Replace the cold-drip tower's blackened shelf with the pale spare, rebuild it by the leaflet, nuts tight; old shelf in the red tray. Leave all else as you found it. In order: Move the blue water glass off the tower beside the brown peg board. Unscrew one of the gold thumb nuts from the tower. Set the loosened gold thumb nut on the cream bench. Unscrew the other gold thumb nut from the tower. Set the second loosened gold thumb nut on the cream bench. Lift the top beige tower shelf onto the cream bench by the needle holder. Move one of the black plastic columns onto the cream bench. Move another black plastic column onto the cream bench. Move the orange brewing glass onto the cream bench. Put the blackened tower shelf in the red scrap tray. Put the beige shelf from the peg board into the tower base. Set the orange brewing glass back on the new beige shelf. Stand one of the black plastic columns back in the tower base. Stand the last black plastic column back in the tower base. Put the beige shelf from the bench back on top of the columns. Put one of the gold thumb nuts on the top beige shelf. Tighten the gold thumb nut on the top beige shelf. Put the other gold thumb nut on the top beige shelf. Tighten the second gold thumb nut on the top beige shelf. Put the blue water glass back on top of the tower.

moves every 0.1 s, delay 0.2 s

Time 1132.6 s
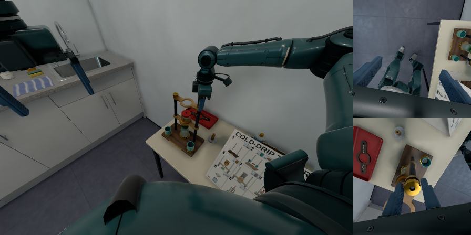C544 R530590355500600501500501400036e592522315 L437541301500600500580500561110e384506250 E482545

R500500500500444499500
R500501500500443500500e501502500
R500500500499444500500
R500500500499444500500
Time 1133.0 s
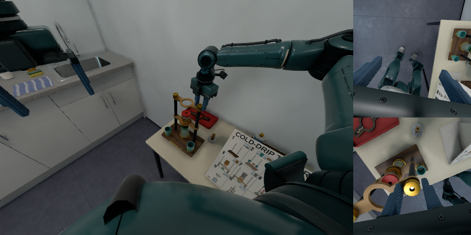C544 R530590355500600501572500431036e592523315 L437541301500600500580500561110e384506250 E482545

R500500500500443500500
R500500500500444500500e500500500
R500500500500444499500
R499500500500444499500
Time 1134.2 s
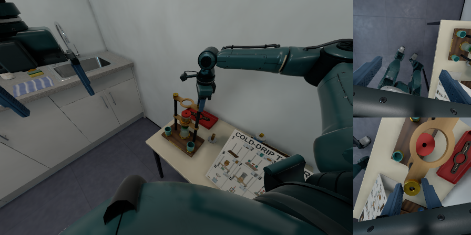C544 R530590355500600500483500599036e593527316 L437542301500600500580500561110e384506250 E482545

R500500500500444500500e500500500
R500500500500443499500
R500500500500447500500
R500501500500467500500
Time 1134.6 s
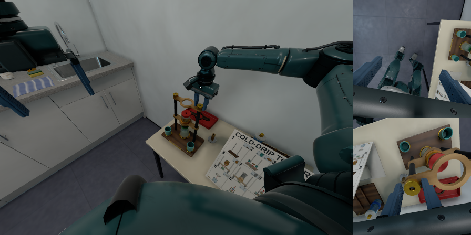C544 R530590355500600500415500553036e593528316 L437542301500600500580500561110e384506250 E482545

R500500500500488500500
hold
R500500500500500500500
hold
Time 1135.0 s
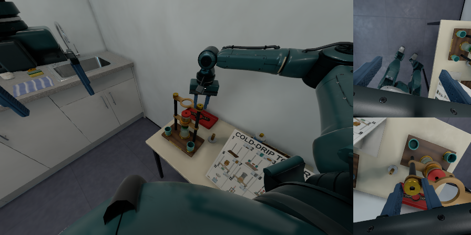C544 R530590355500600500401500515036e593529316 L437542301500600500580500561110e384506250 E482545

R500500500500501500464
R500500500500504500500
R500500500500511500500
R500500500500529500500e499497500
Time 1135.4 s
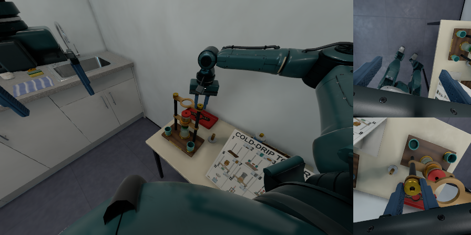C544 R530590355500600500402500517027e593529316 L437542301500600500580500561110e384506250 E482545

R500500500500546500500
R500500500501554500500e501497499
R500500500501556500500
R500500500500557500500e501497499
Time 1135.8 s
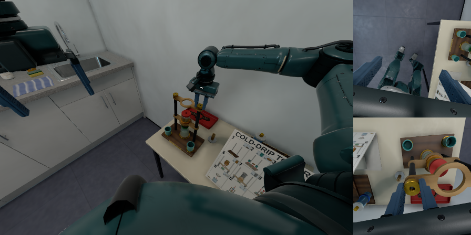C544 R530590355500600500428500569027e593528316 L437541301500600500580500561110e384506250 E482545

R500500500501556501500
R500500500501556501500e500496499
R500500500501557500500
R500500500501556500500
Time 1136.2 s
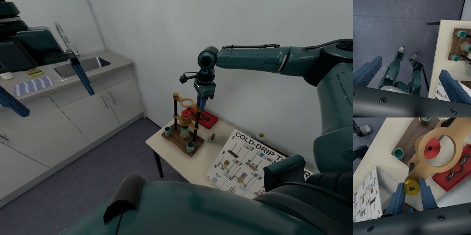C544 R530590355500600500503500600027e593527316 L437542301500600500580500561110e384506250 E482545

R500500500501556501500e501497499
R500500501501556500500
R500500501501557500500
R500500501501556500500e500496499
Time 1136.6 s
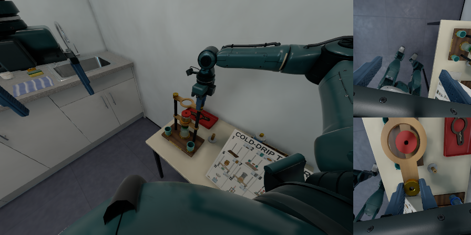C544 R530590355500600500577500564027e593526316 L437541301500600500580500561110e384506250 E482545

R500500501501556500500
R501500501501557500500
R501500501501557500500e500495499
R501500501501556500500
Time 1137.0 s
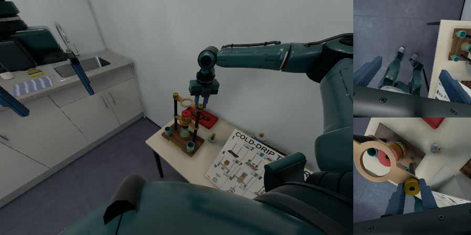C544 R530590355500600500599500486027e592525316 L437541301500600500580500561110e384506250 E482545

R501500501501556500500
R501500501501557500500e500496499
R501500501501556499500
R501500501501557499500
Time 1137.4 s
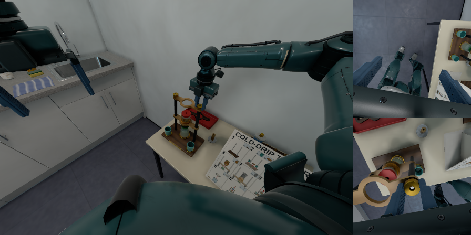C544 R530590355499600500556500417027e592523315 L437542301500600500580500561110e384506250 E482545

R501500501501553500500e499495499
R501500501501534500500
R501500501501512499500
hold
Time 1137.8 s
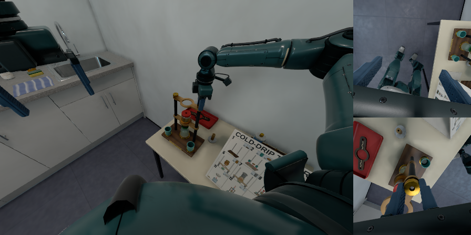C544 R530590355499600500490500401027e592521315 L437541301500600500580500561110e385506250 E482545

hold
R501500500501496500510
R501500500501489500509
R501500500500471499500
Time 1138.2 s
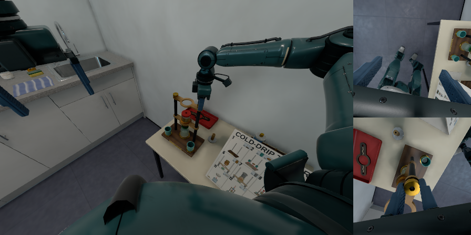C544 R530590355500600500490500401030e592521315 L437541301500600500580500561110e385506250 E482545

R500500500500453499500
R499500500500445500500e500502501
R500500500500443500500
R500500500500443500500
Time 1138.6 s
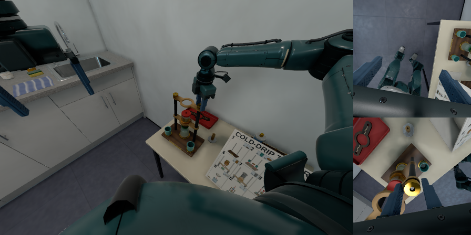C544 R530590355500600500547500412036e592523315 L437541301500600500580500561110e384506250 E482545

R500501500500444499500e499503501
R500500500500444499500
R500499500499443500500
R500500500499443500500e501502500
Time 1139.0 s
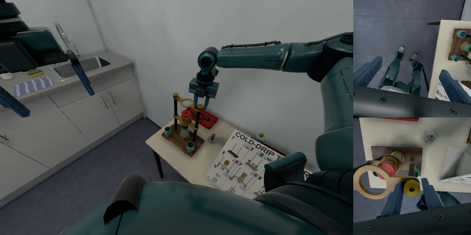C544 R530590355500600501597500475036e592524316 L437542301500600500580500561110e384506250 E482545

R500501500500444500500
R499500500500444500500
R500500500500443499500e500501500
R501500500500443499500
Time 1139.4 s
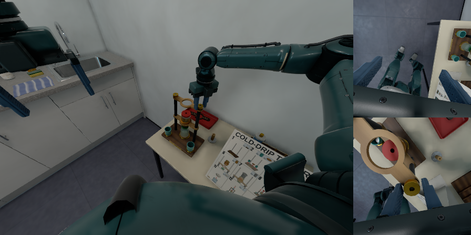C544 R530590355500600501583500556036e593526316 L437542301500600500580500561110e384506250 E482545

R500500500500443500500
R500500500499444500500
R500500500500444499500e500500500
R500500500500444499500
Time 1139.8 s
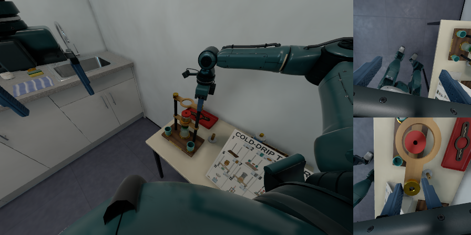C544 R530590355500600500513500599036e593527316 L437541301500600500580500561110e384506250 E482545

R499500500500443500500
R500500500500443500500e501502500
R501500500500444500500
R500500500500443500500
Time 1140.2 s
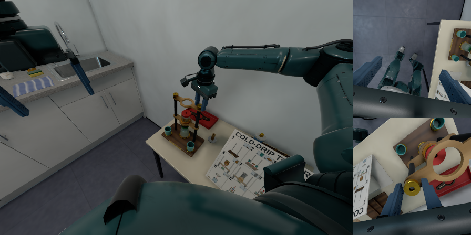C544 R530590355500600501436499577036e593528316 L437541301500600500580500561110e384506250 E482545

R500500500500448499500e500501500
R500500500500466499500
hold
hold
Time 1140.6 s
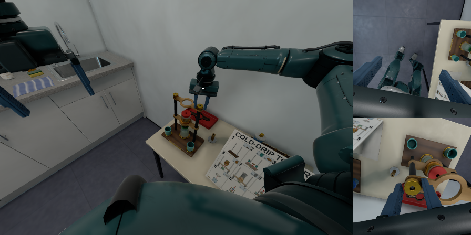C544 R530590355500600501401500517036e593528316 L437542301500600500580500561110e384506250 E482545

hold
R500500500500504500464
R500500500500511500500
R500500500500529501500
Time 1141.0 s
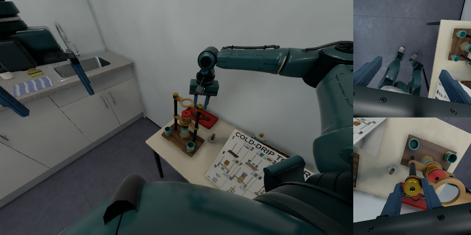C544 R530590355500600501402500518035e593528316 L437541301500600500580500561110e384506250 E482545

R500500500500546501500e499497500
R500500500500555500500
R500500500500557500500
R500500500501556500500e501497499
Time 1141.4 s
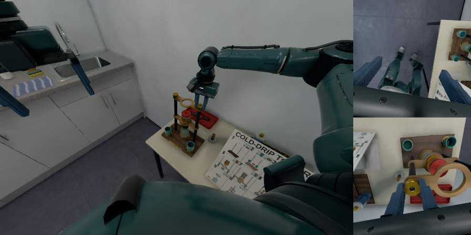C544 R530590355500600500428500569027e593527316 L437541301500600500580500561110e384506250 E482545

R500500500501556500500
R500500500501557501500
R500500500501556501500e501498499
R500500501501557500500
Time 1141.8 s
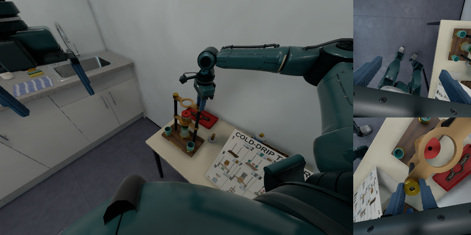C544 R530590355500600500503500600027e593527316 L437542301500600500580500561110e384506250 E482545

R500500501501557500500e500495499
R500500501501557500500
R500500501501557500500
R501500501501557500500e500496499
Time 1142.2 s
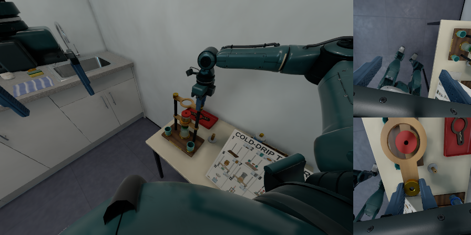C544 R530590355500600500576500565027e592526316 L437542301500600500580500561110e384506250 E482545

R501500501501557500500
R501500501501556500500
R501500501501557500500e500496499
R501500501501556500500
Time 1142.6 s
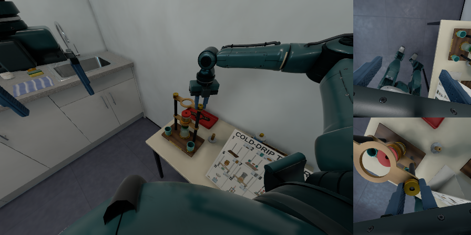C544 R530590355500600500599500486027e593525316 L437541301500600500580500561110e384506250 E482545

R501500501501557500500
R501500501501557499500e500495499
R501500501501556499500
R501500501501556499500
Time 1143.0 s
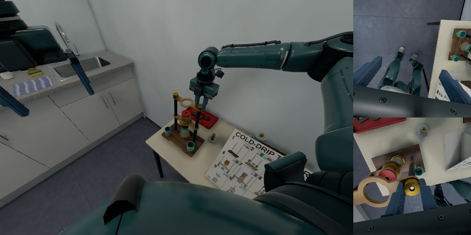C544 R530590355499600500556500417027e592523316 L437541301500600500580500561110e384506250 E482545

R501500501501554499500e499494499
R501500501501534499500
hold
hold
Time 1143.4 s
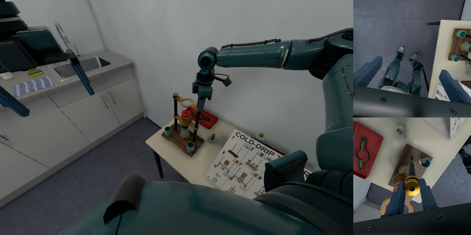C544 R530590355500600500489500401027e592522315 L437542301500600500580500561110e384506250 E482545

hold
R501499501501496500510
R501499501501489500509
R501500500500473499500
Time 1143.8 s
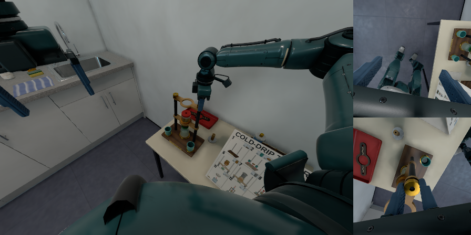C544 R530590355499600500490500401031e592522315 L437542301500600500580500561110e384506250 E482545

R500501499500457499500
R499500500500449499500e501502500
R500500500500448500500
R500500500500448500500
